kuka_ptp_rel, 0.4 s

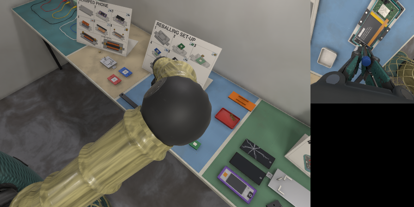R joints 138 34 21 103 -52 -53 -59, 739 -324 91, -1 0 -100, -100 0 1, 8. Torso joints 548. Base. Camera 218 -550 856, 52 26 -81, 44 -90 -1

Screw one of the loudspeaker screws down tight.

PTP_REL {A1 0.60, A2 -2.83, A3 -2.94, A4 -0.98, A5 4.30, A6 2.32, A7 13.84}
GRIP(6.8)
